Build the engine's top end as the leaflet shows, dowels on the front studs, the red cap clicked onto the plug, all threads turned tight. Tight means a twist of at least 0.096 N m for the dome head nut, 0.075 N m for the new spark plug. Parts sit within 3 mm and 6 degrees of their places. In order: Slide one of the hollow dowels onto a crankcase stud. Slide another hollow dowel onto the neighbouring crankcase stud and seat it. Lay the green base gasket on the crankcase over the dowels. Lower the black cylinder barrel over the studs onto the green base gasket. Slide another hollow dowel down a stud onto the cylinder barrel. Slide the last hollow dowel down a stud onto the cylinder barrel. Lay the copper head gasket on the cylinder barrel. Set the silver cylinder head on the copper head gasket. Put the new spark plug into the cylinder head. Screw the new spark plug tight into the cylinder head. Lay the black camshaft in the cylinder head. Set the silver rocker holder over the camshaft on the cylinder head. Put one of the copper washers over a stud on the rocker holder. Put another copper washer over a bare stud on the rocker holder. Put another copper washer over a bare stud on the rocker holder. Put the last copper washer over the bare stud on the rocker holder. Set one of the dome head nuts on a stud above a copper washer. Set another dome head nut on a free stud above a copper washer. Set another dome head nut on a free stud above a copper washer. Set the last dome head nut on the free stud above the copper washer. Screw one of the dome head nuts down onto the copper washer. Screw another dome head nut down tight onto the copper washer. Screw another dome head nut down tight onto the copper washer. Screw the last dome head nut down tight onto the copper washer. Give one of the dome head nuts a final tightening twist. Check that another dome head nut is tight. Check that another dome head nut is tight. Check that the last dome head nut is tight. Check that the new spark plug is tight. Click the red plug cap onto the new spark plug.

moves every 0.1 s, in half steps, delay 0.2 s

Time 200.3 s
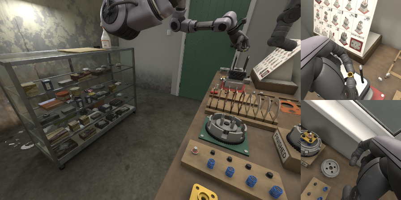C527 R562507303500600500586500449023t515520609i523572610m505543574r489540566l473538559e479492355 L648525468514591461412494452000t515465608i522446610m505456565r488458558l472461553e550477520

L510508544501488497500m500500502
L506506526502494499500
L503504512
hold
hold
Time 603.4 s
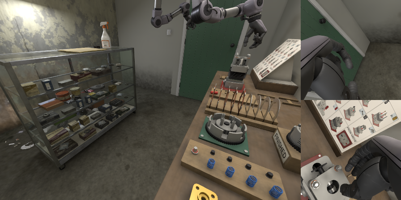C527 R658515472468594490595532498024t515527625i522566625m505566625r489540566l473537559e572473461 L605488634500600500406500467013t515473609i523434610m505457574r489460566l473463559e514472600

R482502496511442514500
R482500496513442510500
R482500496512442508500
R481500498513442506500
R480500495515442505500
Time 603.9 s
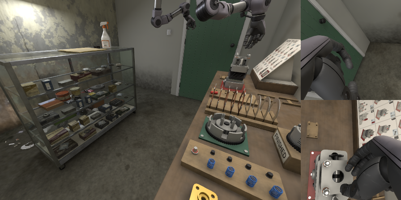C527 R654515470465592481580540545024t515527625i522566625m505566625r489540566l473537559e574470452 L605488634500600500406500467013t515473609i523434610m505457574r489460566l473463559e514472600

R481500493517444501500
R483498494519444498500
R480500495520444496500
R481504493520444494500
R481508493521446492500
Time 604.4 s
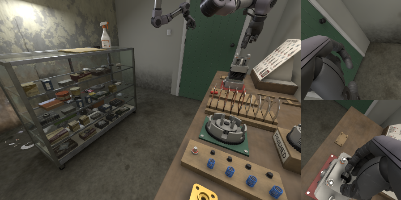C527 R649515469476595478543531585024t515527625i522566625m505566625r489540566l473537559e575466440 L605488634500600500406500467013t515473609i523434610m505457574r489460566l473463559e514472600

R481514493522448490500
R482518492522450490500
R484518492522456490500
R487514494519464491500
R489512495514470493500
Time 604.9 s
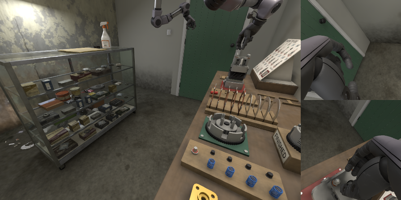C527 R645518468493599489498511599024t515527625i522566625m505566625r489540566l473537559e574460430 L605488634500600500406500467013t515473609i523434610m505457574r489460566l473463559e514472600

R493510497511478494500
R495508497508486497500
R496504498503490497500
hold
R500500500
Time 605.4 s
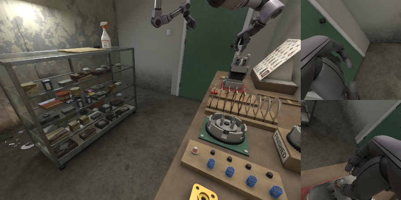C527 R643521467500600500476500597024t515527625i522566625m505566625r489540566l473537559e575458427 L605488634500600500406500467013t515473609i523434610m505457574r489460566l473463559e514472600

hold
hold
R500502500500504500500
R500506500500508500500
R500510500500514500500
R500514500500520500500
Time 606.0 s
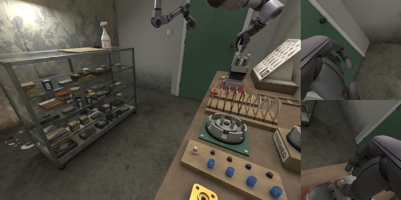C527 R643521467500600500477500597024t515527625i522566625m505566625r489540566l473537559e575458427 L605488634500600500406500467013t515473609i523434610m505457574r489460566l473463559e514472600

R500516500500522500500
R499516502500520500500
R499518502500516500500
R500520500500512500500
R500516500
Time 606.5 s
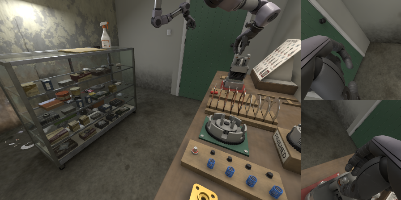C527 R643526468500600500496500600024t515527625i522566625m505566625r489540566l473537559e571459426 L605488634500600500406500467013t515473609i523434610m505457574r489460566l473463559e514472600

R500510500500504500500
R500506500
hold
hold
hold
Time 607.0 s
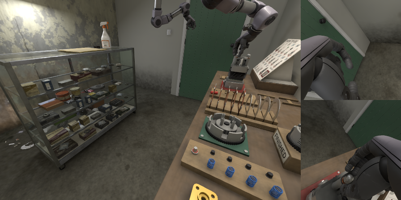C527 R643528468500600500500500600024t515527625i522566625m505566625r489540566l473537559e570460427 L605488634500600500406500467013t515473609i523434610m505457574r489460566l473463559e514472600

Rt500505500i500497500m500497500
Rt500506500i500496500m500495500
Rt500506500i500496500
Rt500505500i500496500m500495500
Rt500505500i500496500m500495500
Rt500500499i500496500m500495500
Rt500500499i500496500m500495500
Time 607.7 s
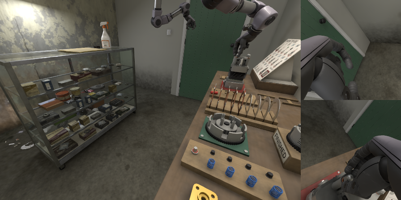C527 R643528467500600500500500600012t515533625i522561625m505560625r489540566l473537559e570460427 L605488634500600500406500467013t515473609i523434610m505457574r489460566l473463559e514472600

Ri500495500m500501500
Rt500506499i500499500m500498499
Rt501515496i500496498m500495497r500500498l500500499
Rt502517494i500495497m500492496r500500497l500500497
Rt502516495i500494497
R501500503500506500500i499493497r500500497
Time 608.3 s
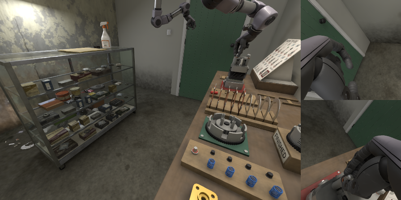C527 R643528467500600500500500600007t515535624i521558625m505557625r489540564l473537558e570460427 L605488634500600500406500467013t515473609i523434610m505457574r489460566l473463559e514472600

R501500503500514500500m500493497r500500497l500500498
R499500502501532498500t502516495l500500498
R499500502501556498500t502518494i499492498m500492497r500500497l500500498
R499500502500576500500t502520493i499491497l500501498
R501500503500592500500t502521492i499490496m500491496r500501497l500501498
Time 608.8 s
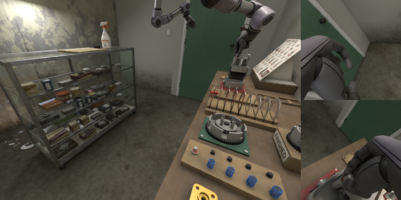C527 R643529467500600500518500598006t515536624i521558625m505556625r489540561l473537555e567459426 L605488634500600500406500467013t515473609i523434610m505457574r489460566l473463559e514472600

R501500503500600500500l500501498
R501500503501600498500r500501498
R501500503499602497500
R501500503498604499500r500501499l500501499
R504500502498604499500
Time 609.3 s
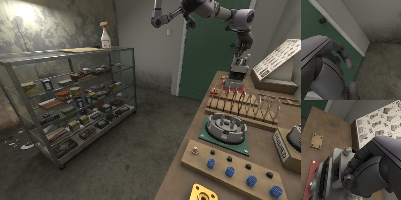C527 R643529468499600500587501550006t515536624i521558625m505556625r488541557l473539552e548463431 L605488634500600500406500467013t515473609i523434610m505457574r489460566l473463559e514472600

R504500502498602499500
R502500501498604499500
R502500501498606499500
R502500501497602501500
R502500501497604501500
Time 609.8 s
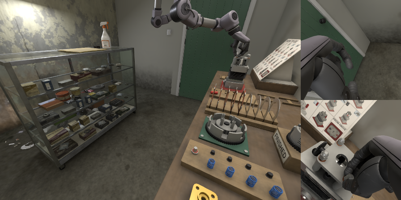C527 R643529468500600501586501449006t514536624i521558625m505556625r488542556l472539551e542473464 L605488634500600500406500467013t515473609i523434610m505457574r489460566l473463559e514472599

R503500499497604501500
R503500499497604501500
R503498499497596501500
R501498498499586502500
R501498498499562502500
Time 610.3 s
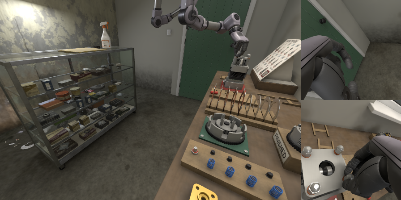C527 R643529468501600500509500400006t514536624i521558625m505556625r488542556l472539551e560475479 L605488634500600500406500467013t515473609i523434610m505457574r489460566l473463559e514472599

R500498500499528502500
R500498500499508502500
Rt503514495i499493498m500494497r500501499l500501499
hold
Rt501507498i500496499m500497499
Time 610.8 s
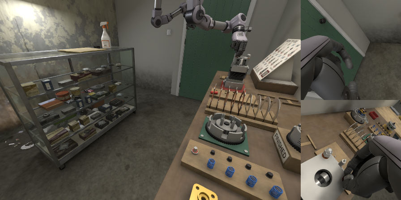C527 R643529468500600500481500402006t515536624i521558625m505556625r488542556l472540551e567474481 L605488634500600500406500467013t515473609i523434610m505457574r489460566l473463559e514472600

R500500500t499500500i500499500m500499500r500499501l500499501
R500500500500498500500t499500500i500500499m500501500
R500500500500496500500t499500500
R500500500500490500500t500500499i500501499m500501499
R502500501500480500500t500499500i500501500m500501500
R500500500500464500500t500495499i500505500m500506500
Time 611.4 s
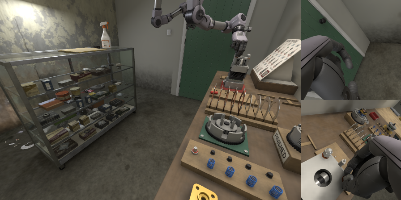C527 R643528468500600500484500401010t514534625i522560625m505558625r488542556l472539551e567474481 L605488634500600500406500467013t515473609i523434610m505457574r489460566l473463559e514472600

R500500500500444500500t500492500i501508501m500510500r500499504l500499504
R500502500500422500500t500494500i501506501m500509500r500498506l500498505
R499502502501404498500m500504500r500498506l500498505
R498500499501394498500i500499500r500499505l500499504
R498500499501392498500m500498500r500500504l500500503
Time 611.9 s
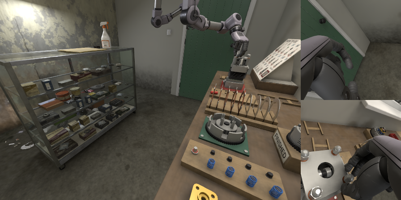C527 R643529468499600500525500403024t515527624i522567625m505567625r489541560l473538555e557475478 L605488634500600500406500467013t515473609i523434610m505457574r489460566l473463559e514472600

R498498499501390498500m500499500
R498498499501392498500
R498500499503390499500l500500501
R500500500502390501500
R500498500502392501500
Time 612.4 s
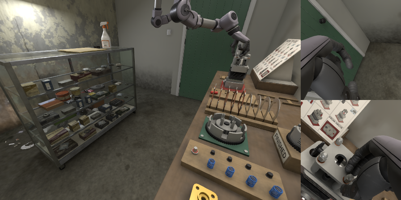C527 R643529468500600499595500470025t514527624i522566625m505567625r489540566l473537559e540472459 L605488634500600500406500467013t515473609i523434610m505457574r489460566l473463559e514472600

R500498500503390499500
R499500497503390499500
R499500497502390501500
R501498498504398502500
R500496500504412502500
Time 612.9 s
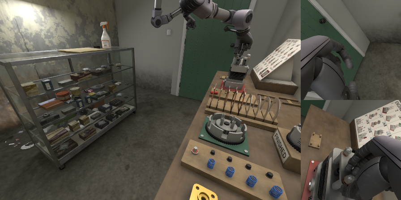C527 R643529468501600499568501573025t514527624i522566625m505567625r489540566l473537560e554460427 L605488634500600500406500467013t515473609i523434610m505457574r489460566l473463559e514472600

R500496500501438503500
R500498500501472503500
hold
hold
hold
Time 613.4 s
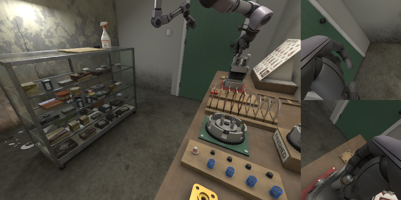C527 R643529468500600500519500598025t514527624i522566625m505567625r489540566l473537560e565459425 L605488634500600500406500467013t515473609i523434610m505457574r489460566l473463559e514472599

hold
Rt501502500i500498500m500499500
Rt501505500i500495500m500495500
hold
Rt500504500i499495500m500495500
Rt500504500i499495500m500495500
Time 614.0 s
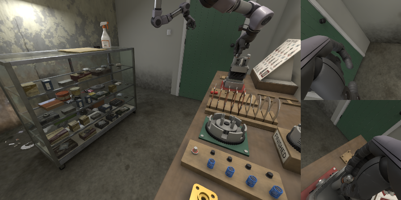C527 R643528468500600500519500598017t515530624i522562625m505563625r489540566l473537560e565459425 L605488634500600500406500467013t515473609i523434610m505457574r489460566l473463559e514472600

Rt500504500i499495500m500495500
Rt500504500i499494500m500495500
Rt500499500i500499500m500495500
Rt500505499i500496499m500498499
Rt501514496i499493497m500496497r500500498l500500498
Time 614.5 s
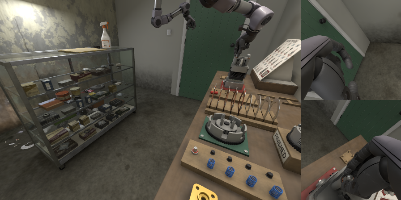C527 R643528468500600500519500598010t515532625i521558626m505556626r489540566l473537560e565459425 L605488634500600500406500467013t515473609i523434610m505457574r489460566l473463559e514472600

Rt502521493i499489496m500493496r500500497
Rt502516495i499491497m500494497l500500497
Rt502516495i499490497r500500497
R502500501500510500500m500493497r500500497l500500498
R502500501500522500500l500500498
R500500500500544500500t502517494i499490496r500500497l500500498
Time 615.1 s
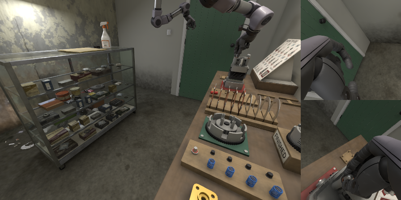C527 R643528468500600500520500598007t515535624i521557626m505556625r489540562l473537557e565459425 L605488634500600500406500467013t515473609i523434610m505457574r489460566l473463559e514472600

R500502500500566500500t502518494i499489496m500493497l500500498
R502502501500588500500t502519493r500501497l500501498
R502502501498602499500t503521492i499488495m500492496l500501498
R501500503498608499500t503522491i499487494r500501498l500501498
R501500503498612499500i499487495r500501499
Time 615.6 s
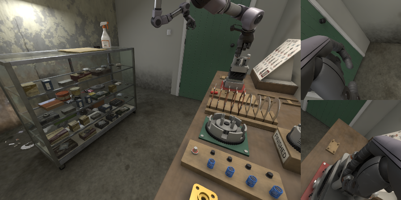C527 R643529468499600500571501570006t515535624i521557626m505555625r488541558l473538553e550462430 L605488634500600500406500467013t515473609i523434610m505457574r489460566l473463559e514472600

R502500501498614499500r500501499l500501499
R502500501498612499500
R502500501498612499500
R502500501498612499500
R502500501497614501500
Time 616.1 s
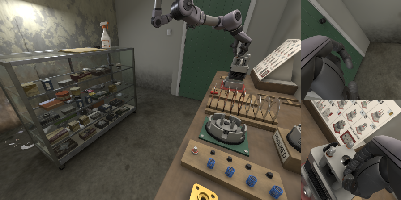C527 R643529468499600501599501486005t515536624i521557626m505556625r488542556l472539552e540470453 L605488634500600500406500467013t515473609i523434610m505457574r489460566l473463559e514472599

R502500501497612501500
R502500501497610501500
R503500499499608502500
R502500501498596504500
R502500501498576504500
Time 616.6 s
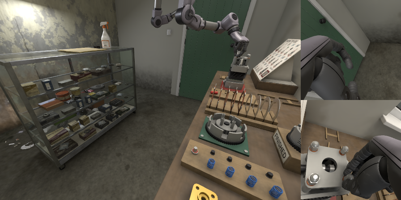C527 R643529468501600501527500404005t515536624i521557626m505556625r488542556l472539551e558475479 L605488634500600500406500467013t515473609i523434610m505457574r489460566l473463559e514472599

R502498501499546502500
R500498500501516503500
Rt503520493m500491496r500501500l500501499
Rt503517494i499488495m500492496
Rt502513496i499491497m500494498
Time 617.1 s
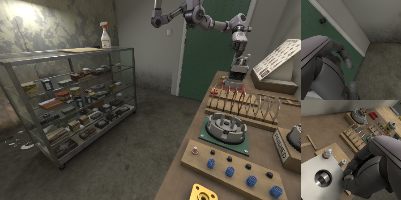C527 R643529468500600500481500402005t515536624i521557626m505556625r488542556l472539551e568474481 L605488634500600500406500467013t515473609i523434610m505457574r489460566l473463559e514472600

R502500501t501505499i500497499m500498499l500500501
R502500501500498500500t500500499i500501500m500501500r500499500l500499501
R502500501500496500500
R502500501500494500500t500500499i500501500m500501500
R502500501500486500500t500499500m500501500
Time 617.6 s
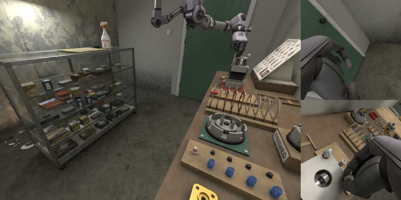C527 R643529468500600500482500402009t515534624i521558626m505557625r488542556l472540551e568474481 L605488634500600500406500467013t515473609i523434610m505457574r489460566l473463559e514472600

R500500500500474500500t500498500i500502499m500503499
R500500500500454500500t500493500i501508499m500507499r500499503l500499502
R499500502500432500500t500493500i501509499m500509499r500499505l500499504
R497502501501412498500t500495500i501506500m500507500r500500506l500499505
R498502499501398498500t500499500i500501500m500502500r500499506l500499505
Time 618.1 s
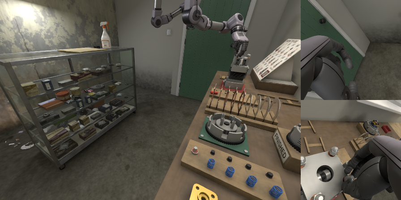C527 R644529468499600500510500401019t515530624i522564625m505563624r488541558l473539553e562475480 L606488634500600500406500467013t515473609i523434610m505457574r489460566l473463559e514472600

R498500499500390500500m500499501r500499505l500499504
R497498501500390500500
R498500499503388499500
R498500499503390499500
R499498497501390498500
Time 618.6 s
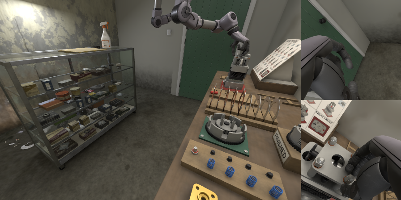C527 R643529468499600499588501452024t515527624i522566625m505567625r489540565l473537559e543473467 L605488634500600500406500467013t515473609i523434610m505457574r489460566l473463559e514472600

R498498499503388499500
R498500499502390501500
R501500498502388501500
R501498498504390502500
R499498497504390502500
